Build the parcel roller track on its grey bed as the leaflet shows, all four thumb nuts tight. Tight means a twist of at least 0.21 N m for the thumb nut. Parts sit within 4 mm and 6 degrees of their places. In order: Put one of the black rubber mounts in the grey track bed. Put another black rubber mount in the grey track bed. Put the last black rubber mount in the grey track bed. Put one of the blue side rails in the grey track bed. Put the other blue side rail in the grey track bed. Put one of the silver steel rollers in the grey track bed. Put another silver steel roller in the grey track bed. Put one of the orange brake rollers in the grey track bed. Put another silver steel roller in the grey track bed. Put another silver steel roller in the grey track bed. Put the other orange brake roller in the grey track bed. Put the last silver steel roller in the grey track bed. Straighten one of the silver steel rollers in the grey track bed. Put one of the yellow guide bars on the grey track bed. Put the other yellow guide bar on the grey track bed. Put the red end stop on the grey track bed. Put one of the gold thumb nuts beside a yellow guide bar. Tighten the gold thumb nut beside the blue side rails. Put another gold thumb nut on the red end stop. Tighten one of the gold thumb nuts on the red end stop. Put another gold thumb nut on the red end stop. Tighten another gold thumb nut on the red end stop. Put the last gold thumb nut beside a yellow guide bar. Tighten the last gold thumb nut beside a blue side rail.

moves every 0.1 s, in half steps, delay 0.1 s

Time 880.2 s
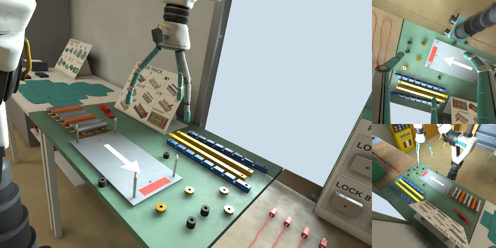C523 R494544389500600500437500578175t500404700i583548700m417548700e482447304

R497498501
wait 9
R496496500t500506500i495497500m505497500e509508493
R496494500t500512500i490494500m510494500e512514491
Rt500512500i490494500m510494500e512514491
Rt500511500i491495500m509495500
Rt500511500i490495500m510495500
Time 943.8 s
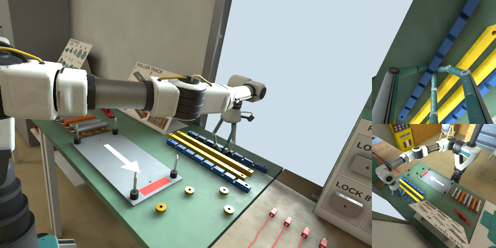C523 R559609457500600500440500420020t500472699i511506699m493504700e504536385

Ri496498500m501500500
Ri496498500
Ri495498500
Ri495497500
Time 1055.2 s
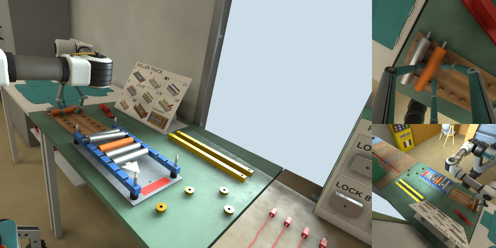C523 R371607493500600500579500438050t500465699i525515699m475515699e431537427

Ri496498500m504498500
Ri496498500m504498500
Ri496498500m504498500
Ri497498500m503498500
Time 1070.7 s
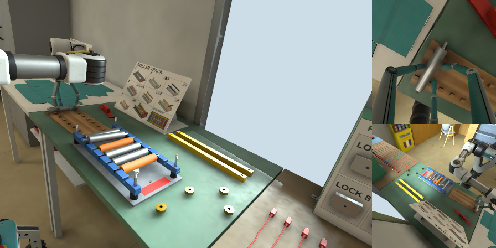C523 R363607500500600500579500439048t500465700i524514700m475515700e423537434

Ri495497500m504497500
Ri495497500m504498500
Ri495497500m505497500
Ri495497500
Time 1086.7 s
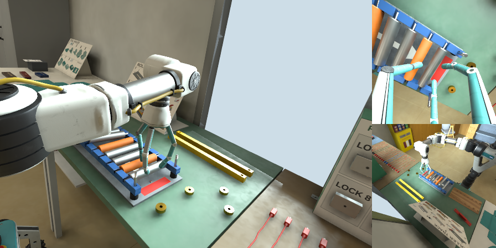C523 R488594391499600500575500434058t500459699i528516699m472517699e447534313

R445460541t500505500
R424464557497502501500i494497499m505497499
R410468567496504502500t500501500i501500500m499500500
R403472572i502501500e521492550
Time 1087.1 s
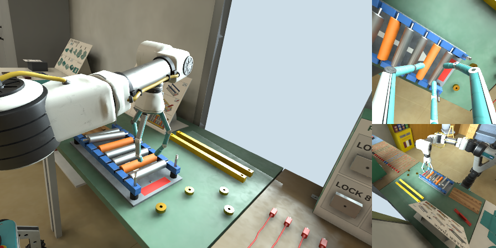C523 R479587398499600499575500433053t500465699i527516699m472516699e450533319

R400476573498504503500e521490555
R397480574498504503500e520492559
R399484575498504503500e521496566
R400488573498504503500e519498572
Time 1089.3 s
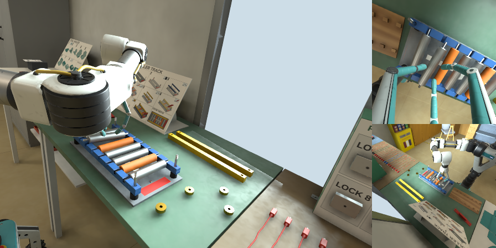C523 R443592427496600496570500429037t500473698i521512698m479512698e457534343

R497522501t500495501
R497520501
R497518501
R497512501
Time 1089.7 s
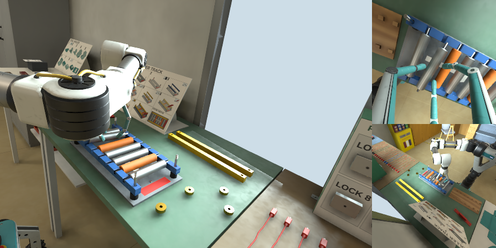C523 R443596427496600496570500429051t500468699i528516700m472516699e457536343

hold
hold
Rt500502500i497498500m502499500
Rt500505500i496497500m504498500
Ri496497500m504498500
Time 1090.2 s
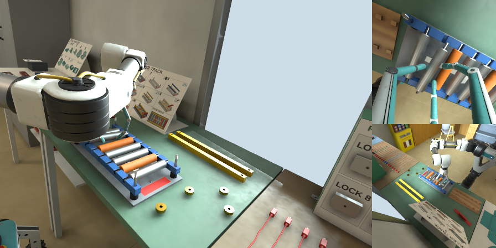C523 R443597427496600496570500429049t500469699i526515700m473515699e457537343

Rt500500501i495498500m504498500
Rt500498500i495498500m504498500
Ri495498500m504498500
Ri496497500m504498500
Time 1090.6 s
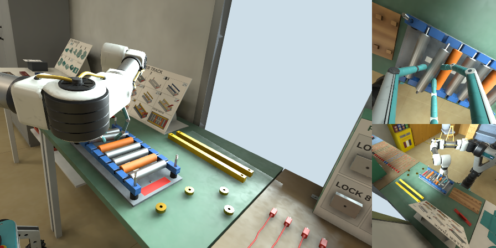C523 R443597427496600496570500429040t500470700i521513700m479512699e457537343

Ri496497500m504498500
Ri496497500m504497500
Ri495497500m504497500
Ri495497500m504497500
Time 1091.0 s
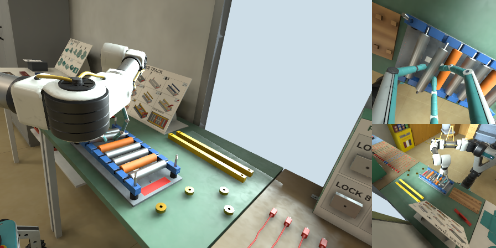C523 R443597427496600496570500429033t500469699i516510700m483510700e457537343

Ri499499500m499500500
Rt500507498i494495497m507496497
Rt500514497i487491494m514491494
Rt500518495i481488491m520487491
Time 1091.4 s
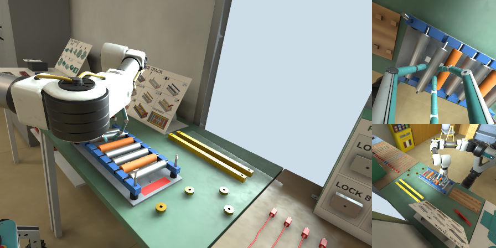C523 R443597427496600496570500429027t500470699i512508699m487509698e457537343

Rt500518495i486488493m513488494
Rt500520495i492488496m506488497
Rt500518495i494487496m505488497
Rt500517496m505487497
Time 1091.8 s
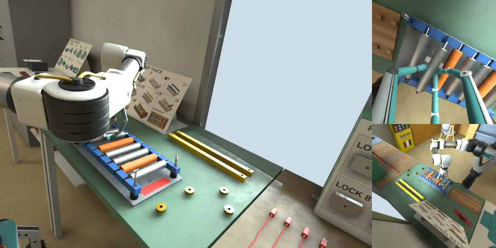C523 R443597427496600496570500429018t500471699i505507697m494507696e457537343

Ri495486496m505486497
R497496501
R497488501t500518495i495485496m503486496
R497480501
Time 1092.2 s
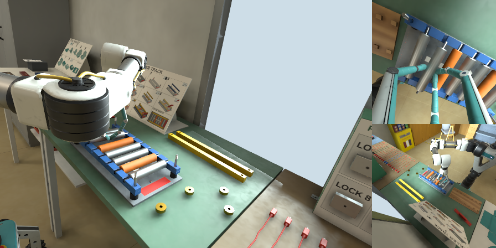C523 R443597427496600496570500429018t500470699i506506697m495506697e457536343

R499476506502496497500t500519495i496486497m502486497
R500480512505492496500i488491494m512491494
R501484514506490494500
R500488512506490494500
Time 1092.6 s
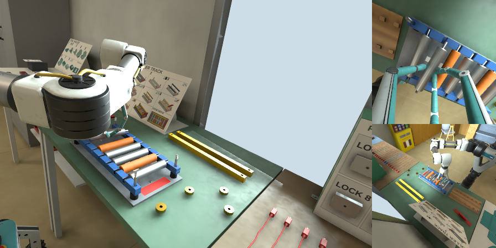C523 R443594428498600498572500431018t500470699i504506697m494506697e457535344

hold
hold
R497496501
hold
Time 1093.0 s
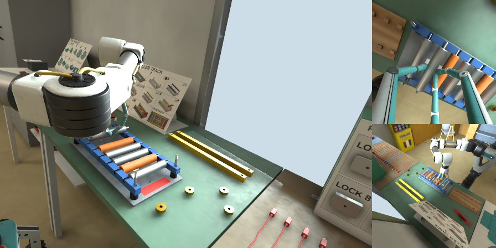C523 R444593430500600500575500433018t500471699i504507697m495507697e457535344

hold
R499500502499498502500
R501506503498498503500
R499514502
R499518502499498502500
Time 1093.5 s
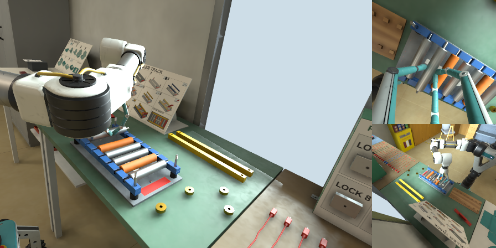C523 R444594430499600499575500434018t500471699i504507697m495507697e458536344

R497520501
R497520501
R497520501
R497518501
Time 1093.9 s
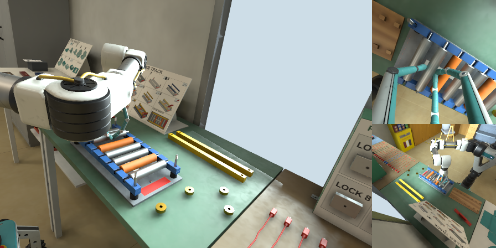C523 R444598430498600499576501435018t500471699i504507697m495507697e457537344

R498514499
R497510501
hold
hold
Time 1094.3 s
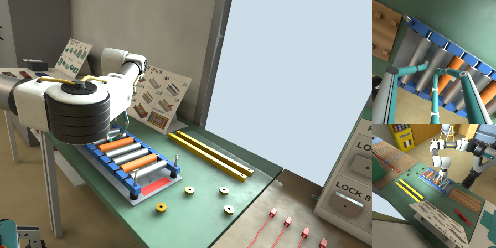C523 R444601430498600499576500435018t500471699i504507697m495507697e457538344

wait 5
R496498500t500509498i494494497m506495497
R495498501t500499500i500500501m500500501
R495496501i501500500m499500500
Rt500498500i501500500m499500500
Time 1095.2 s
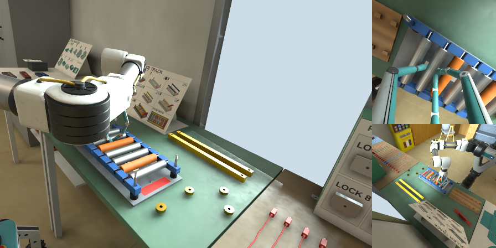C523 R444601430498600499576501434021t500470699i505509698m494508697e457538344

R493494503t500498500i502500499m498500499
R493492503t500497500i502500500m497500500e500492500
R493488503t500494500i514504501m486505501
R493484503i523507502m479507502
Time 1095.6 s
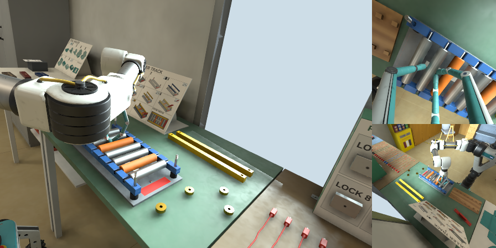C523 R444600430498600499576501435026t500467699i507510697m492510697e458537344

R495484501t500498501i524507501m479507502
R495484501i511503501m492502501
R497486501i500500501m500500501
Rt500502500m503499500
